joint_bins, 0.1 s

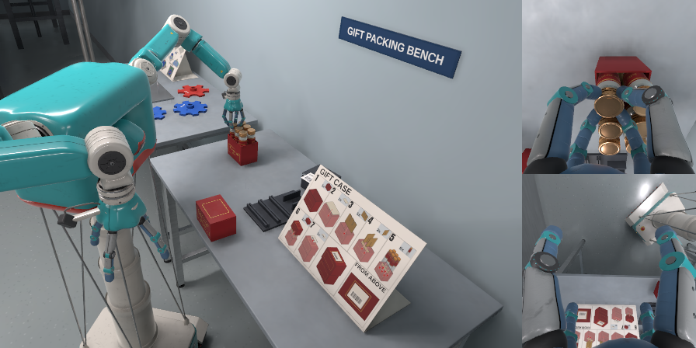R joints 126 100 -115 122 -67 86 129, 338 -397 387, -1 1 -100, 0 100 1, 126, tips 0 -73 123, 72 0 123, 0 72 123, -72 0 123. L joints 40 109 -79 101 -74 49 85, 277 618 158, 1 -1 -100, 4 100 -1, 29, tips 0 21 123, 21 0 123, 0 -21 123, -21 0 123. Torso joints 606. Base. Camera 672 -862 916, -14 82 -56, 98 20 4

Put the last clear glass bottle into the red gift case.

128 128 128 128 128 128 128 255 128 128 128 128 128 128 128 128 128 128 128 128 128 128 128 127 128 128 128 28 128 128 128 128 128 128 128 127 128 128 128 128 128 128 128 128
